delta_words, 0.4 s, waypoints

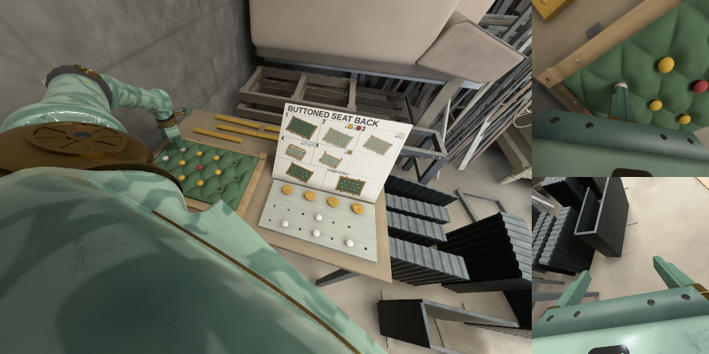R 398 824 -380, 71 68 22, 10 21 -97, 110. L -382 563 577, 0 100 0, 49 0 -87, 0. Base. Head 43 54. Camera 1479, 0 81 58, 100 0 0

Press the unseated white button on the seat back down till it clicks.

R right 0 L down 16 open 1 B500500500
